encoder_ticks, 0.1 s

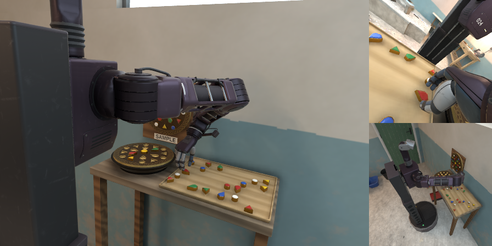R joints 92 36 -122 80 131 -81 -128, 431 -169 39, 0 0 -100, -93 37 0, 32, tips 13 17 104, 20 62 106, 5 62 106, -8 34 55, -18 32 50. Torso joints 677. Base. Camera -351 -411 422, 92 31 -25, 33 -94 7
3098,2454,659,2960,3539,1132,593,32,13,17,104,20,62,106,5,62,106,-8,34,55,-18,32,50,677,0,0,2048

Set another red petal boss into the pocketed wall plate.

3094,2453,659,2957,3536,1134,591,32,13,17,104,20,62,106,5,62,106,-8,34,54,-18,33,49,677,0,0,2048
